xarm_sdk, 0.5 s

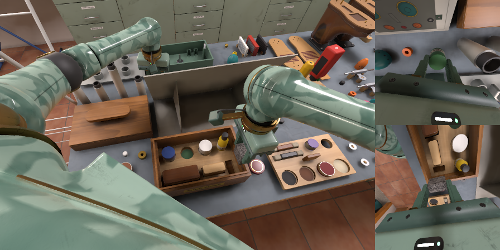R 363 18 147, -4 -4 -100, 74 67 -6, 43. L 528 434 46, 0 1 -100, -45 89 1, 41. Base. Head 32 57. Camera 121 38 574, 46 28 -84, 52 -85 0
right.set_servo_cartesian([362.7, 17.9, 147.1, -176.5, 0.2, 132.5])
right.set_gripper_position(332)
left.set_servo_cartesian([528.1, 434.0, 45.5, 179.6, 0.1, -153.1])
left.set_gripper_position(313)
base.move(0.0, 0.0, 0.0)
head.move(31.5, 57.3)

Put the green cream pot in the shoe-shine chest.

right.set_servo_cartesian([361.1, 30.4, 116.0, -176.7, 0.0, 132.3])
right.set_gripper_position(286)
left.set_servo_cartesian([527.9, 433.4, 45.9, 179.6, 0.1, -153.1])
left.set_gripper_position(268)
